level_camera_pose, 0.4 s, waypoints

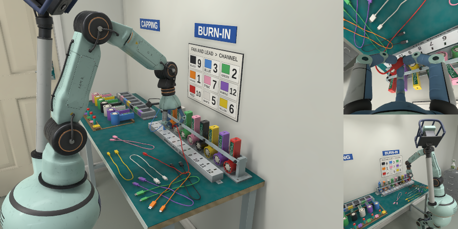R 0 494 1100, 10 99 -10, 53 3 85, 15, tips 0 -17 132, 14 6 130, -13 7 132. Base. Camera 683, 0 37 93, 100 1 0
R500624525510599490553503585015t500500500i500500500m500500500 B500500500

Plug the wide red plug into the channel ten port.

R519643520523595481554504584001t500505498i497497497m505495496
